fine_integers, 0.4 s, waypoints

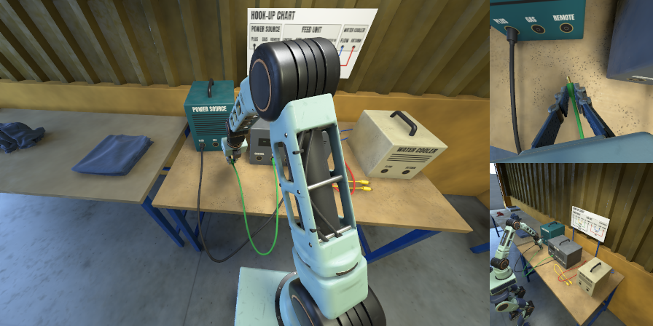R 563 261 83, 33 16 -93, 42 -91 -1, 15. Base. Camera -1 142 662, 69 7 -72, 10 -100 0
56317,26122,8282,-29300,-6468,-5577,1457,0,0,0

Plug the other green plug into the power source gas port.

63058,36902,8783,-30436,-2754,-5729,0,7,2,0
